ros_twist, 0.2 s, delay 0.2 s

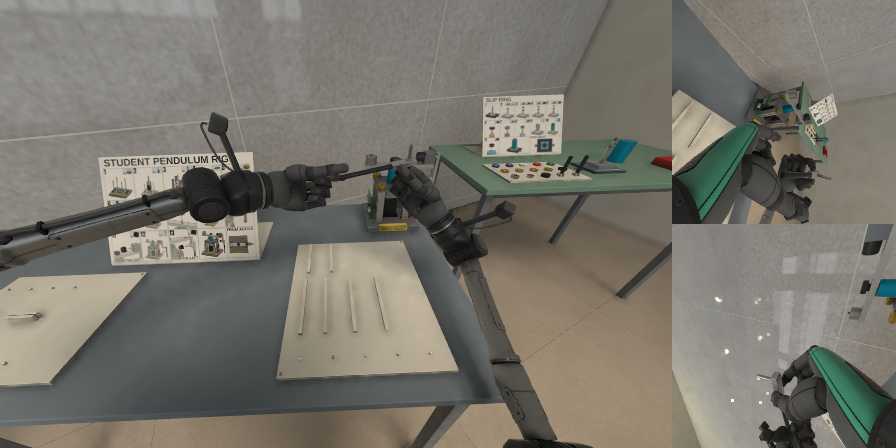R 617 -62 1053, -30 70 65, 95 20 22, 1, tips 19 36 124, 17 58 125, 7 45 63, -10 43 56, -22 42 51. L 593 46 1048, 17 -98 11, -85 -9 51, 70, tips 15 11 123, 15 -105 124, 6 -43 75, -10 -40 65, -21 -39 58. Base. Head 6 21. Camera 203 10 1209, 81 10 -57, 10 -99 -3

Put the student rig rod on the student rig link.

right_twist: {linear: {x: 0.000, y: 0.000, z: 0.000}, angular: {x: 0.00, y: 0.00, z: 0.00}}
right_gripper: {position: 0.000}
right_thumb: {thumb_x: 0.000, thumb_y: 0.000, thumb_z: 0.000}
right_index: {index_x: 0.000, index_y: 0.000, index_z: 0.000}
right_middle: {middle_x: 0.000, middle_y: 0.000, middle_z: 0.000}
right_ring: {ring_x: 0.000, ring_y: 0.000, ring_z: 0.000}
right_little: {little_x: 0.000, little_y: 0.000, little_z: 0.000}
left_twist: {linear: {x: -0.003, y: 0.000, z: -0.002}, angular: {x: 0.00, y: 0.00, z: 0.00}}
left_gripper: {position: 0.052}
left_thumb: {thumb_x: 0.001, thumb_y: -0.023, thumb_z: 0.002}
left_index: {index_x: 0.000, index_y: 0.047, index_z: 0.002}
left_middle: {middle_x: 0.000, middle_y: 0.000, middle_z: 0.000}
left_ring: {ring_x: 0.000, ring_y: 0.000, ring_z: 0.000}
left_little: {little_x: 0.000, little_y: 0.000, little_z: 0.000}
cmd_vel: {linear: {x: 0.000, y: 0.000}, angular: {z: 0.00}}
head: {pan: 0.00, tilt: 0.00}
